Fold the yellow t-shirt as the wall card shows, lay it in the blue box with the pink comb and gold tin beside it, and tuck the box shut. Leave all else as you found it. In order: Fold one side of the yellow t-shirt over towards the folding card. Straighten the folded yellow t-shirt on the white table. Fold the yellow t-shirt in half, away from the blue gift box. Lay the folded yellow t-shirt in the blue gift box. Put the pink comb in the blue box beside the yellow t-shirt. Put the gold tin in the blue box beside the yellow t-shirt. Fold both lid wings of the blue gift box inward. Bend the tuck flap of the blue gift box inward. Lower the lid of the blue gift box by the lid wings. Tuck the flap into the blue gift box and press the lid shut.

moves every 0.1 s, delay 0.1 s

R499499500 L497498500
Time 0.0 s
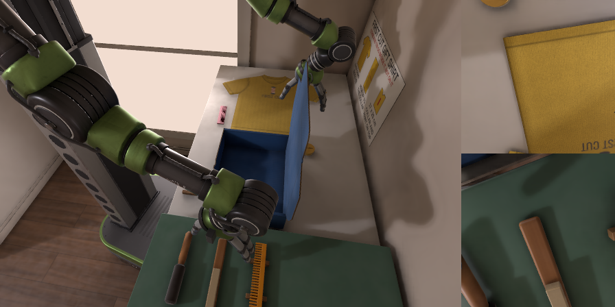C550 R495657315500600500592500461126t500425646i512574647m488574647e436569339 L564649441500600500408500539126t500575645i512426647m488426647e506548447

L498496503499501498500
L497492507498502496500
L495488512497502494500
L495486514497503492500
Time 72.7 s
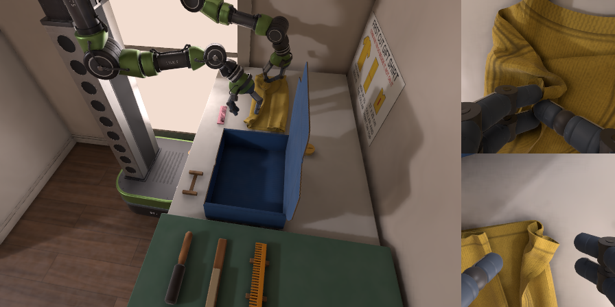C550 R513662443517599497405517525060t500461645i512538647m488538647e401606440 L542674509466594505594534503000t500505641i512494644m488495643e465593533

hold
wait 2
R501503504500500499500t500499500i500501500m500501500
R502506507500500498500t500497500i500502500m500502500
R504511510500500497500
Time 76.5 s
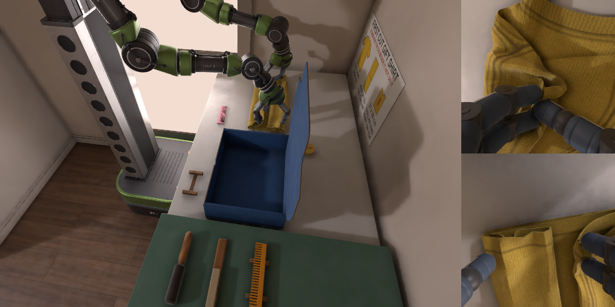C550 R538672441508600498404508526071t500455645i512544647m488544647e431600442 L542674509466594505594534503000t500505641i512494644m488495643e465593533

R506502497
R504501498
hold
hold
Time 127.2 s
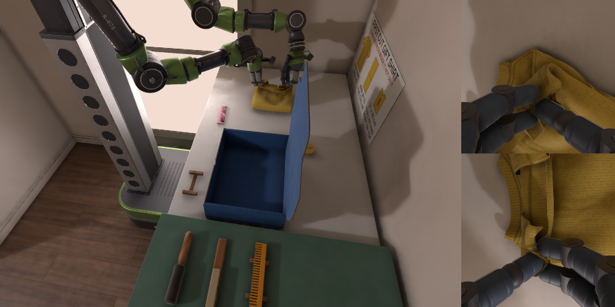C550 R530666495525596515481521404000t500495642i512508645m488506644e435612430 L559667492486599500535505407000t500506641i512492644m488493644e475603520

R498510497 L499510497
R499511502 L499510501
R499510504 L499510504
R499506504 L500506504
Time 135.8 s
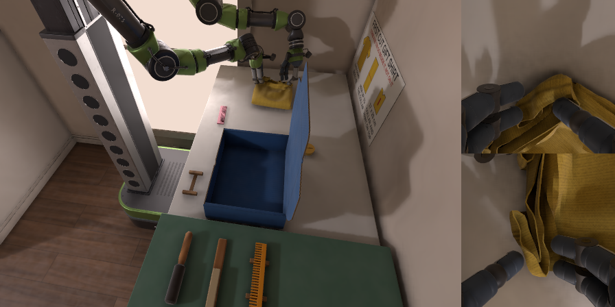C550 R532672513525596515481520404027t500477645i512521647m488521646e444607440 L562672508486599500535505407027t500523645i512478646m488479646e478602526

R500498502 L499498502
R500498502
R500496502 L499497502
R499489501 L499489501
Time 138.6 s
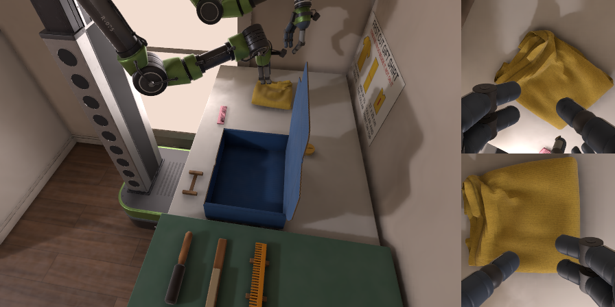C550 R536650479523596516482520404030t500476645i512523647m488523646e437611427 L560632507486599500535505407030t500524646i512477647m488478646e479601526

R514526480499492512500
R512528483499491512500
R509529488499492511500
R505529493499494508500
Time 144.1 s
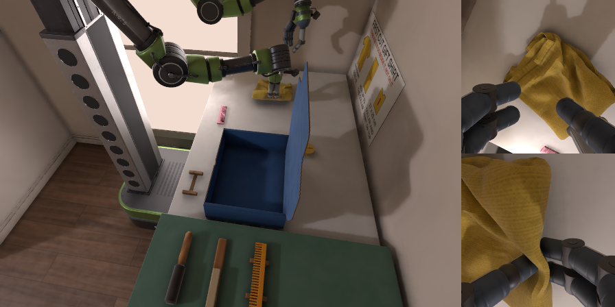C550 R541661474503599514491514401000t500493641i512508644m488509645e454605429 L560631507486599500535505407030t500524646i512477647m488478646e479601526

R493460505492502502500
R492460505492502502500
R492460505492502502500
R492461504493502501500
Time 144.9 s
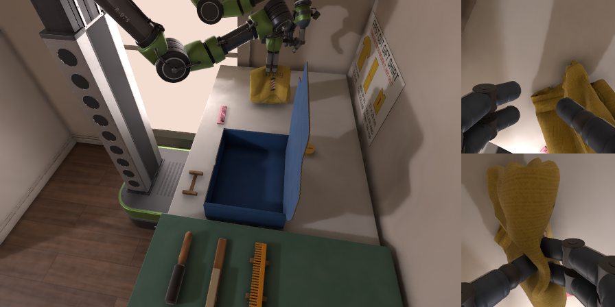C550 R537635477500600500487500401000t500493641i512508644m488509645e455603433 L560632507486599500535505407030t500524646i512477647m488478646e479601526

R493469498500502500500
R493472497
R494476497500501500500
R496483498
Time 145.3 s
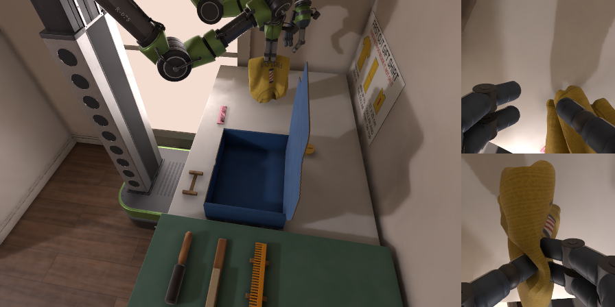C550 R535626476500600500485500401000t500493641i512508644m488509645e456603433 L560631507486599500535505407030t500524646i512477647m488478646e479601526

hold
hold
R498499499
hold
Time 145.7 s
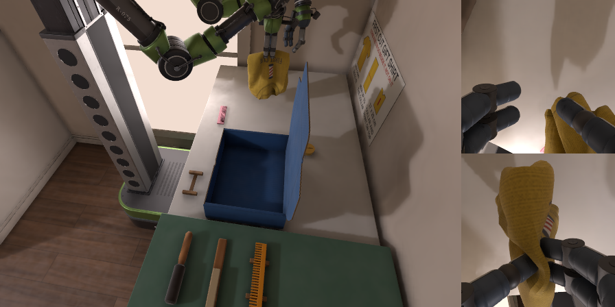C550 R534622476500600500485500401000t500493641i512508644m488509645e457602433 L560631507486599500535505407030t500524646i512477647m488478646e479601526

hold
hold
hold
hold
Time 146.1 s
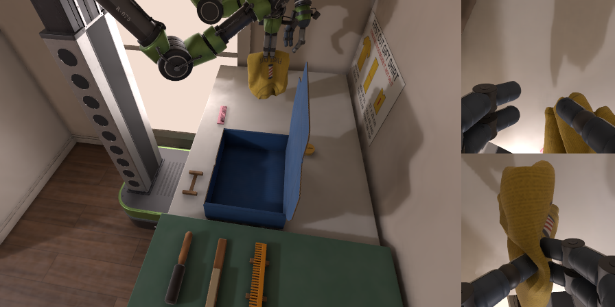C550 R534622476500600500485500401000t500493641i512508644m488509645e457603433 L560631507486599500535505407030t500524646i512477647m488478646e479601526

hold
hold
hold
hold
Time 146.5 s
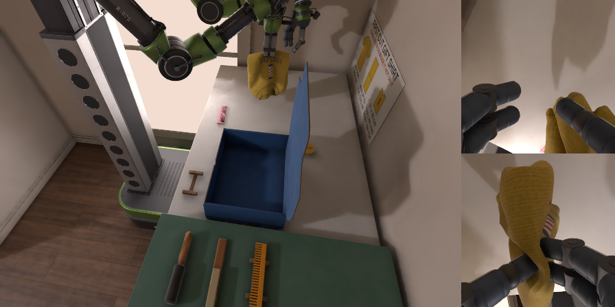C550 R534623476500600500485500401000t500493641i512508644m488509645e457603433 L560632507486599500535505407030t500524646i512477647m488478646e479601526

hold
hold
hold
hold
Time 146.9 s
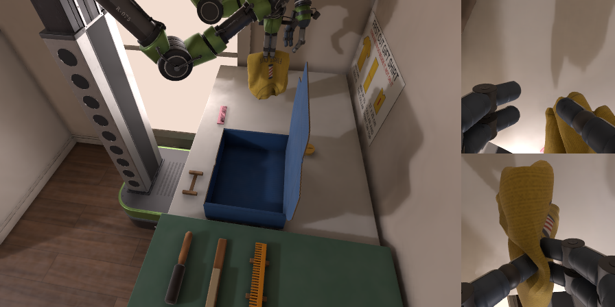C550 R534623476500600500485500401000t500493641i512508644m488509645e457603433 L560631507486599500535505407030t500524646i512477647m488478646e479601526

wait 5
R499497500 L499497500
R499492500e501492500 L499492500e502492500
R499484499e501484500 L499484500e502483500
R499476499e501476500 L499476499e502476500
R498469499e502472500 L498469499e503472500
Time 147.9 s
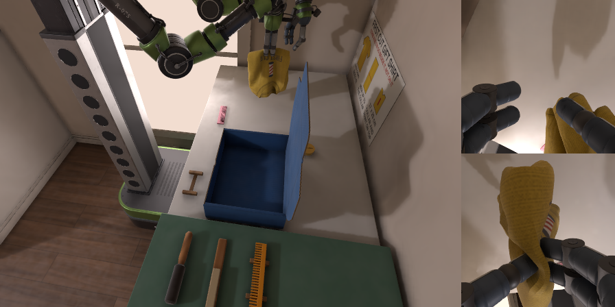C550 R534619476500600500485500401000t500493641i512508644m488509645e457601433 L561628507486599500535505407030t500524646i512477647m488478646e479599526

R498468499e503471500 L498467499e503471500
R498468499e503471500 L498468499e503471500
R499471499e502472500 L499471499e502472500
R499472500e502473500 L499472499e502472500
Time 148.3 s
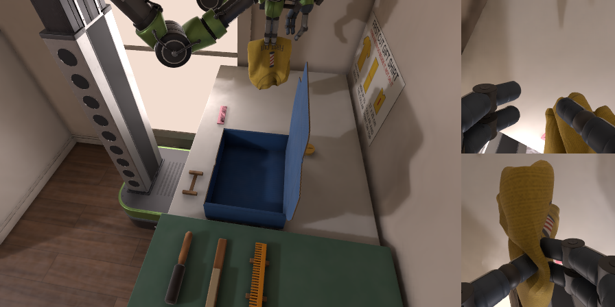C550 R534609476500600500485500401000t500493641i512508644m488509645e457591434 L560618507486599500535505407030t500524646i512477647m488478646e479590526

R499473500e501473500 L499473499e502473500
R499474500e501473500 L498474500e501473500
R499474499e501473500 L498474500e501473500
R499474499e501473500 L498474500e501473500
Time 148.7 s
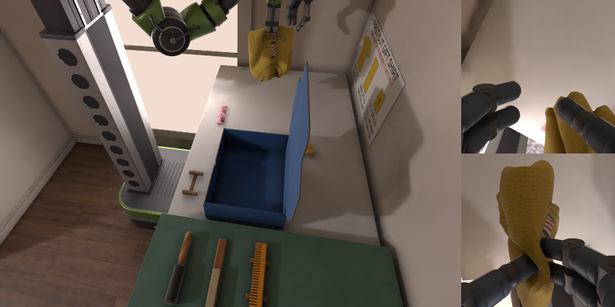C550 R534600476500600500485500401000t500493641i512508644m488509645e457582434 L560609507486599500535505407030t500524646i512477647m488478646e480581526

R498473499e501473500 L499473499e502472500
R498476499e500473499 L499476499e501473500
R498481499e499477499 L499481499e500476500
hold
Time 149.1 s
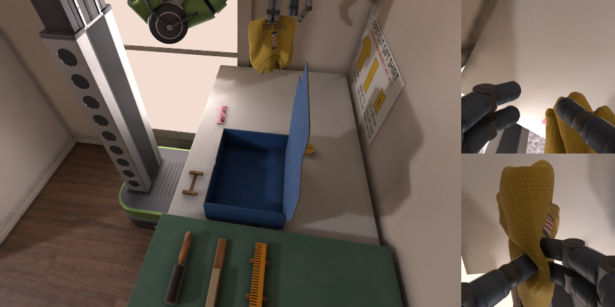C550 R534591476500600500485500401000t500493641i512508644m488509645e457572433 L561600507486599500535505407030t500524646i512477647m488478646e479570526

hold
hold
hold
hold
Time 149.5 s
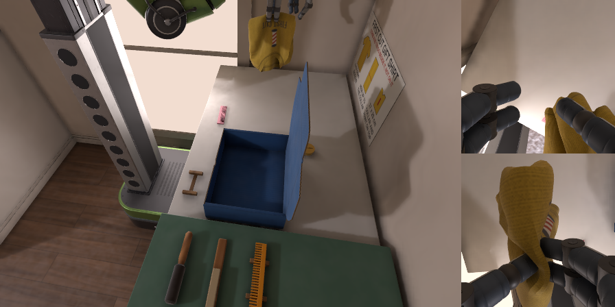C550 R534590476500600500485500401000t500493641i512508644m488509645e456570433 L560599507486599500535505407030t500524646i512477647m488478646e479569526

hold
hold
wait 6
R497503492
R494507484499500499500
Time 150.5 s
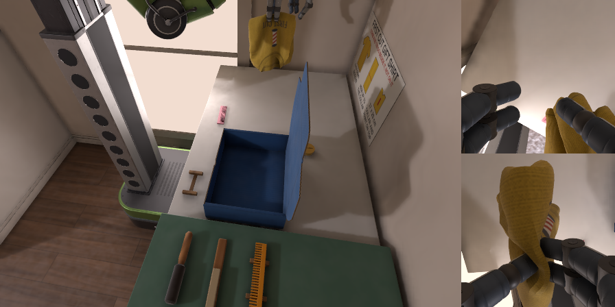C550 R534590476500600500485500401000t500493641i512508644m488509645e456570433 L560599507486599500535505407030t500524646i512477647m488478646e479569526

R492510477498500499500
R491511474497500499500
R491512472
R491513470497500499500
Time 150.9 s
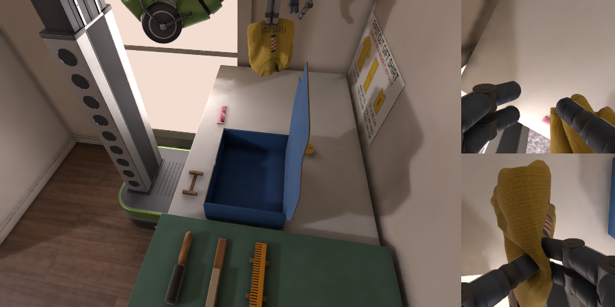C550 R532594468501600498485498401000t500493641i512508644m488509645e452573430 L560599507486599500535505407030t500524646i512477647m488478646e479569526

R491513469497500499500
R491513467497500499500
R490512466497500499500
R489511464497500499500
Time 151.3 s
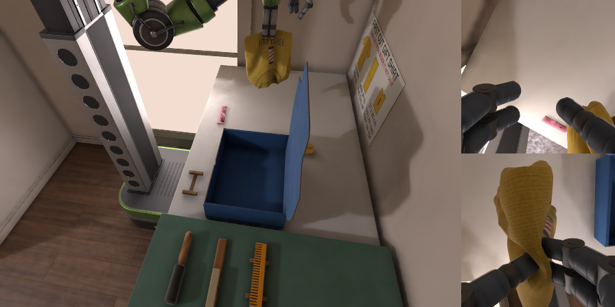C550 R530598458502600495485495401000t500493641i512508644m488509645e447576426 L560599507486599500535505407030t500524646i512477647m488478646e479569526

R489511462496500499500
R489510461496500499500
R489508459496500499500
R489506458496500499500
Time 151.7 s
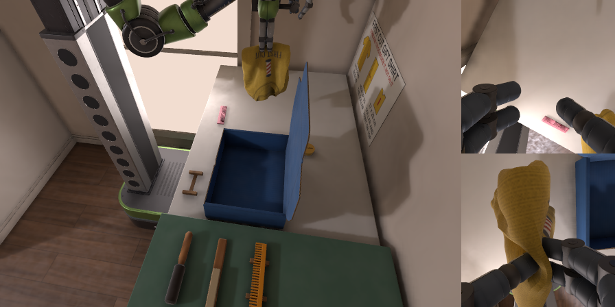C550 R527602447503600491485492402000t500493641i512508644m488509645e443578423 L560599507486599500535505407030t500524646i512477647m488478646e479569526

R490504456496500499500
R489504455496500500500
R489503454496500500500
R489502453495500500500
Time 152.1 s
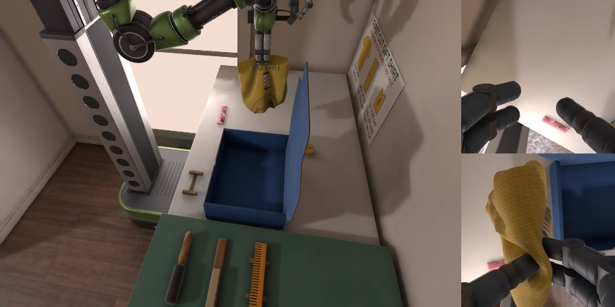C550 R524604432504599487485488402000t500493641i512508644m488509645e439579419 L560599507486599500535505407030t500524646i512477647m488478646e479568526

R490502452495500499500
R490502452495500499500
R490502453496500499500
R490503453496500500500
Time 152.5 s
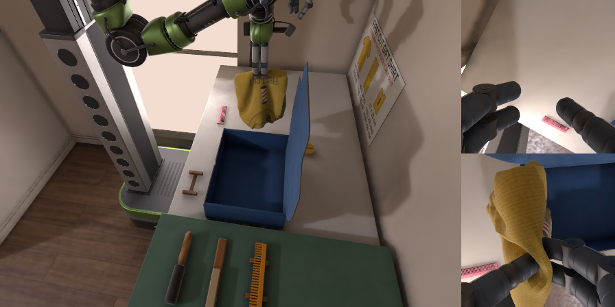C550 R522605416505598482485483403000t500493641i512508644m488509645e436580416 L560599507486599500535505407030t500524646i512477647m488478646e479568526

R491507455496500500500
R491512456
R491518458497500500500
R491522459
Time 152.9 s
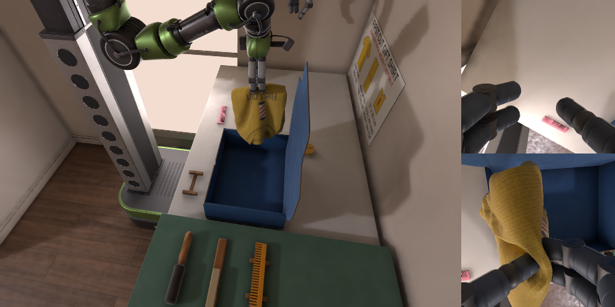C550 R519608398505597478485479403000t500493641i512508644m488509645e434580412 L560599507486599500535505407030t500524646i512477647m488478646e479568526

R492524460497500500500
R492524461
R492520461
R492516462499500501500
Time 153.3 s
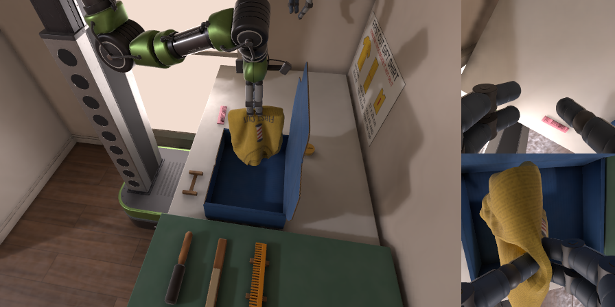C550 R516616385505597476485477404000t500493641i512508644m488509645e432581410 L560599507486599500535505407030t500524646i512477647m488478646e479568526

R493512462
R493510462
R492509463499500501500
R492508464
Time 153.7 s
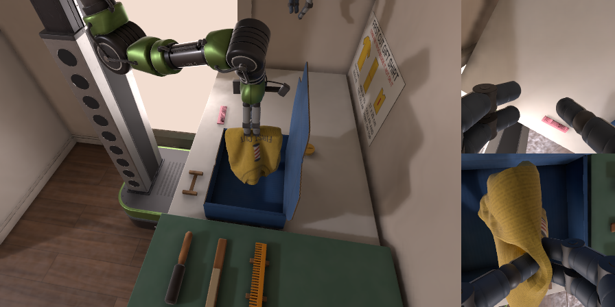C550 R515620373504597476485477404000t500493641i512508644m488509645e433580407 L560599507486599500535505407030t500524646i512477647m488478646e479568526

R493507466500501501500
R493506467500501501500
R494504468
R494503470500500501500
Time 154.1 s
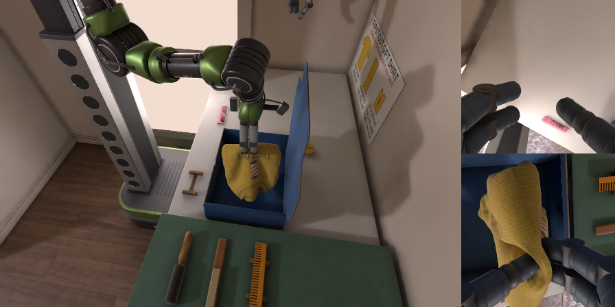C550 R513623361503597476485476404000t500493641i512508644m488509645e436579403 L560599507486599500535505407030t500524646i512477647m488478646e479568526

R494502472500500501500
R494501475
R495500483
R497500491
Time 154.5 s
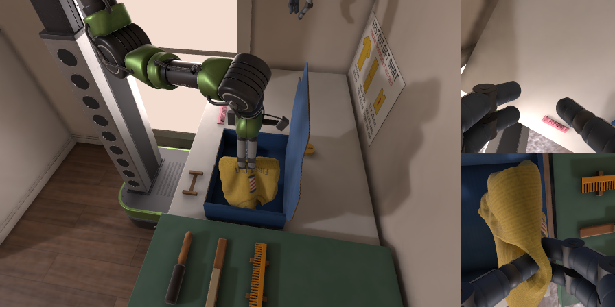C550 R511624351502597476485476404000t500493641i512508644m488509645e438577398 L560599507486599500535505407030t500524646i512477647m488478646e479568526

hold
hold
hold
hold
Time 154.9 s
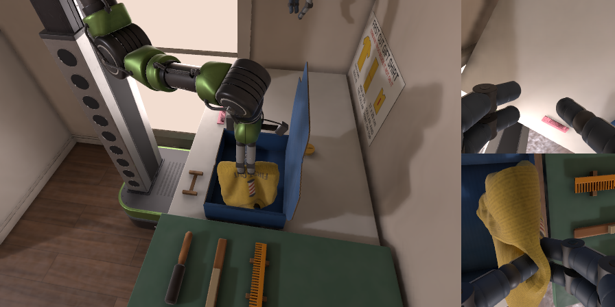C550 R511625349502597476485476404000t500493641i512508644m488509645e438577397 L560599507486599500535505407030t500524646i512477647m488478646e479568526

R499499501
R499499502
hold
hold
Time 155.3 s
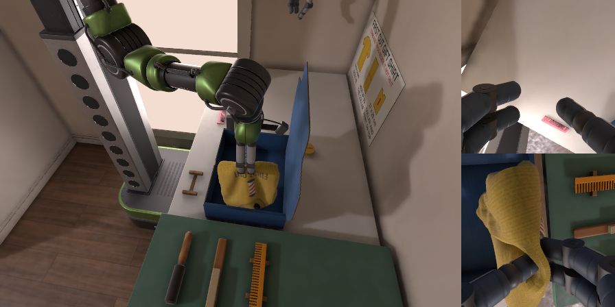C550 R511625349502597476485476404000t500493641i512508644m488509645e438577397 L560599507486599500535505407030t500524646i512477647m488478646e479568526

hold
hold
hold
hold
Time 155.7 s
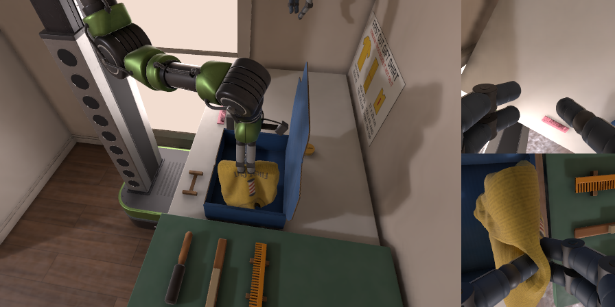C550 R511625349502597476485476404000t500493641i512508644m488509645e438577398 L560599507486599500535505407030t500524646i512477647m488478646e479568526

hold
hold
hold
hold
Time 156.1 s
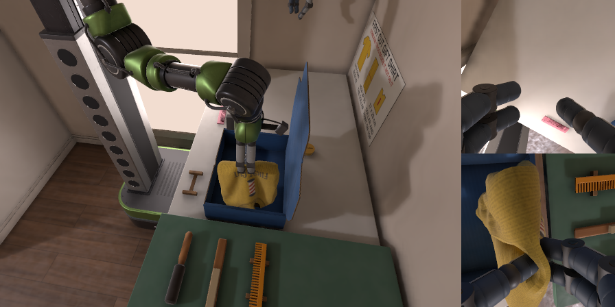C550 R511625349502597476485476404000t500493641i512508644m488509645e438577398 L560599507486599500535505407030t500524646i512477647m488478646e479568526

hold
hold
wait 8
R498501497499500501500
R498504493498500502500
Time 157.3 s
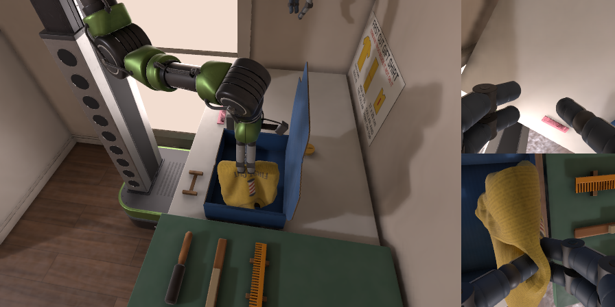C550 R511625349502597476485476404000t500493641i512508644m488509645e438577398 L560599507486599500535505407030t500524646i512477647m488478646e479568526

R497507490
R497508490497501502500
R498509494
R499509498497501502500
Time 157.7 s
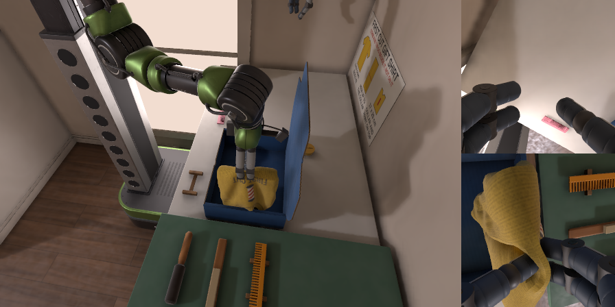C550 R510627346499596473485473405000t500493641i512508644m488509645e439576397 L560599507486599500535505407030t500524646i512477647m488478646e479568526

R500508502497500502500
R500508504497500502500
R500506509496500502500
R501504514496500501500
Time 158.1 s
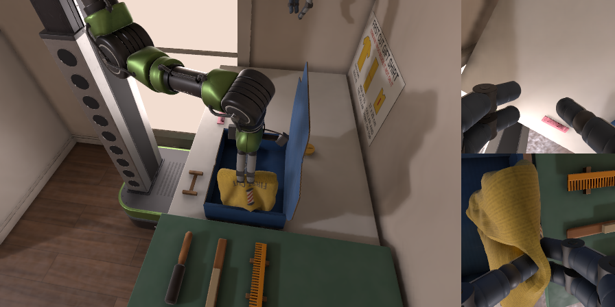C550 R510630346497595470485470406000t500493641i512508644m488509645e439576397 L560599507486599500535505407030t500524646i512477647m488478646e479568526

R502503519495500501500
R502503522495501501500
R503503524495500502500
R503504525494501502500
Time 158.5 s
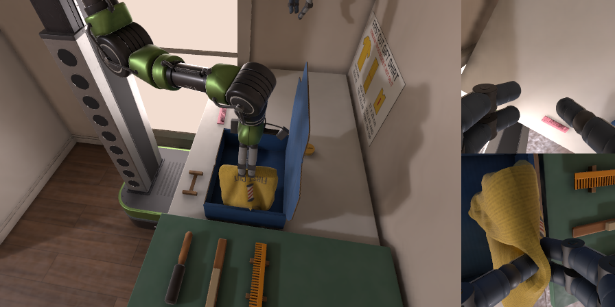C550 R511632353495593464485464408000t500493641i512508644m488510645e437578402 L560599507486599500535505407030t500524646i512477647m488478646e479568526

R504506527494500502500
R504507528494500501500
R504509529494500501500
R504510529494500501500
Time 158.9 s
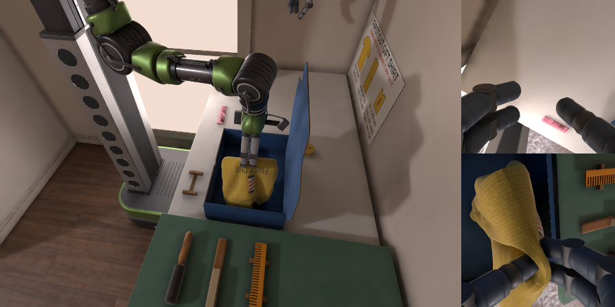C550 R513634361493591458486458410000t500493641i512508644m488510645e436579405 L560599507486599500535505407030t500524646i512477647m488478646e479568526

R504512528494500501500
R503513526494500501500
R503514524494500500500m500484493
R503515522495500500500
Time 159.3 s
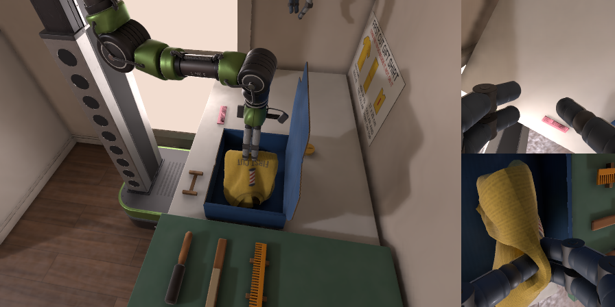C550 R514638370492587452486451414000t500493641i512508644m488510645e434580410 L560599507486599500535505407030t500524646i512477647m488478646e479568526

R502516519496500500500
R501517517496500501500
R501516515
R501514512497500500500
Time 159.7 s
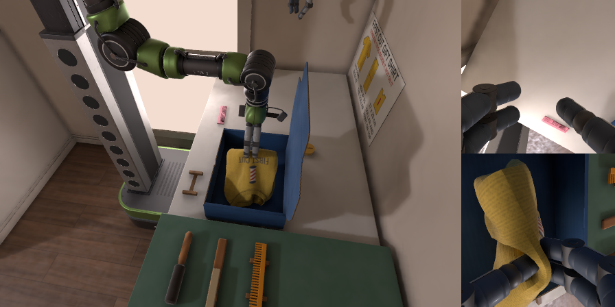C550 R515644376491584447487446417000t500493641i512508644m488510645e434580412 L560599507486599500535505407030t500524646i512477647m488478646e479568526

R501509508
R499505504
hold
hold
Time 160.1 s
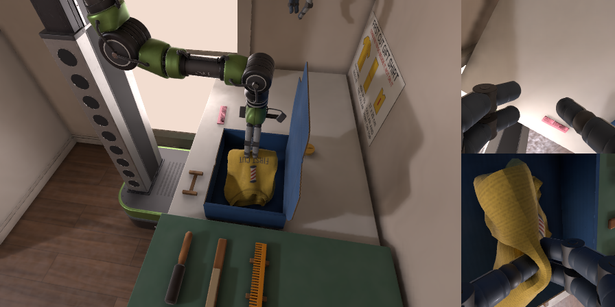C550 R515647379492583445487445418000t500493641i512508644m488510645e434580413 L560599507486599500535505407030t500524646i512477647m488478646e479568526

hold
hold
hold
R500499499
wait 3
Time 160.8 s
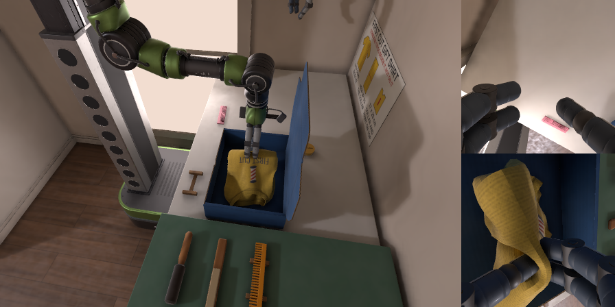C550 R516647378492583445487445418000t500493641i512508644m488510645e434580413 L560599507486599500535505407030t500524646i512477647m488478646e479568526

R499502501499500500500
R499504502
R499506502498500501500
R500507503
R500509503
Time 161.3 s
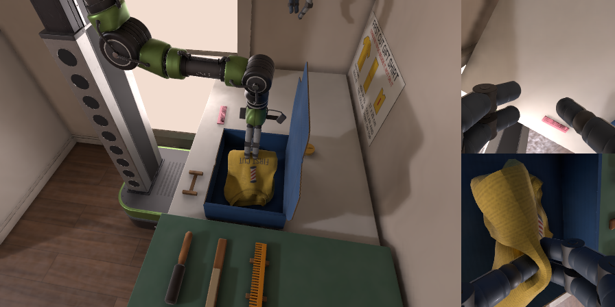C550 R516649379491582444487443419000t500493641i512508644m488510645e434580413 L560599507486599500535505407030t500524646i512477647m488478646e479568526

R500510504498500500500
R500510504
R500510504498500500500
R500510504
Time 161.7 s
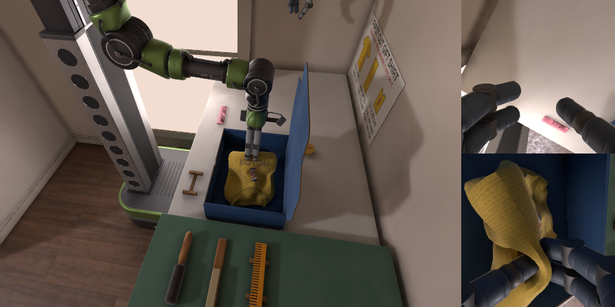C550 R516652380491581442487442420000t500493641i512508644m488510645e435580414 L560599507486599500535505407030t500524646i512477647m488478646e479568526

R500511505498500500500
R500510505
R500510505
R500509505499500500500
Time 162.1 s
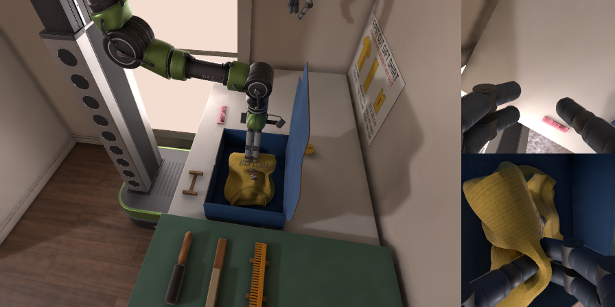C550 R516656382491580441487440421000t500493641i512508644m488510645e436580414 L560599507486599500535505407030t500524646i512477647m488478646e479568526

R500508504
R500507504499499500500
R499506503499500500500
R499504502499500500500
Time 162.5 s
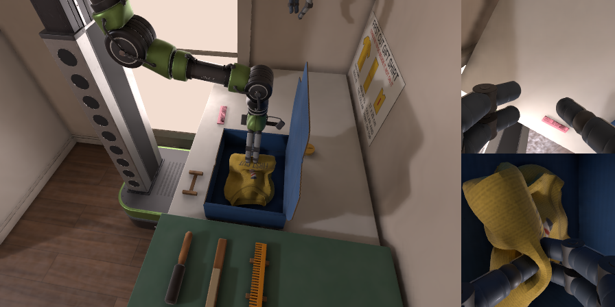C550 R517659383491579440488439422000t500493641i512508644m488510645e437580414 L560599507486599500535505407030t500524646i512477647m488478646e479568526

hold
hold
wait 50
R499500503
R500501506501500500500
